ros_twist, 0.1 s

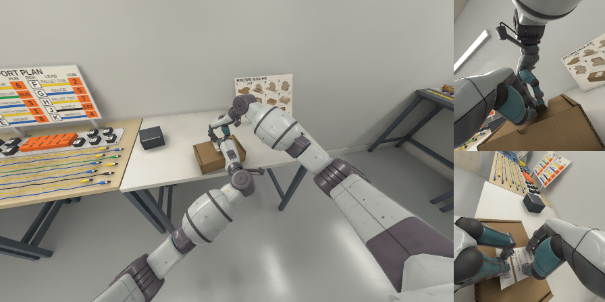R 798 -45 945, 1 1 -100, 45 89 1, 32, tips 21 31 153, 30 83 154, 6 84 154. L 724 -65 954, 78 17 -61, -56 -24 -79, 0, tips 22 -39 153, 29 -57 153, 6 -63 154. Base. Head -7 45. Camera 174 -10 1483, 70 -9 -71, -12 -99 0

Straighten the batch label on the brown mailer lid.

right_twist: {linear: {x: 0.000, y: 0.000, z: 0.000}, angular: {x: 0.00, y: 0.00, z: 0.00}}
right_gripper: {position: 0.031}
right_thumb: {thumb_x: 0.000, thumb_y: 0.000, thumb_z: 0.000}
right_index: {index_x: 0.000, index_y: 0.000, index_z: 0.000}
right_middle: {middle_x: 0.000, middle_y: 0.000, middle_z: 0.000}
left_twist: {linear: {x: -0.007, y: -0.005, z: 0.010}, angular: {x: 0.00, y: 0.00, z: 0.00}}
left_gripper: {position: 0.003}
left_thumb: {thumb_x: 0.001, thumb_y: 0.019, thumb_z: 0.002}
left_index: {index_x: 0.000, index_y: -0.013, index_z: -0.002}
left_middle: {middle_x: 0.002, middle_y: -0.032, middle_z: -0.006}
cmd_vel: {linear: {x: 0.000, y: 0.000}, angular: {z: 0.00}}
head: {pan: 0.00, tilt: 0.00}
